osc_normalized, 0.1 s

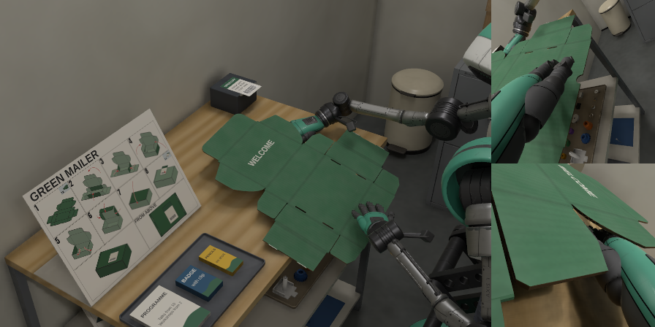R 679 -151 768, 24 35 -90, 51 74 43, 28, tips 56 104 74, 27 141 100, 4 153 102, -18 144 97, -40 121 88. L 304 78 774, 13 -22 -97, -50 83 -26, 30, tips 55 -104 75, 27 -143 97, 4 -153 102, -18 -144 98, -39 -119 90. Base. Camera -69 1288 1954, 43 -67 -60, -85 -53 -1

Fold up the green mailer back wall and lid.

[0.000, 0.000, 0.000, 0.000, 0.000, 0.000, 0.40, 0.000, 0.000, 0.000, 0.000, 0.000, 0.000, 0.000, 0.000, 0.000, 0.000, 0.000, 0.000, 0.000, 0.000, 0.000, 0.059, -0.048, 0.041, 0.001, 0.001, 0.112, 0.39, 0.000, 0.000, 0.000, 0.000, 0.000, 0.000, 0.000, 0.000, 0.000, 0.000, 0.000, 0.000, 0.000, 0.000, 0.000, 0.000, 0.000, 0.000]
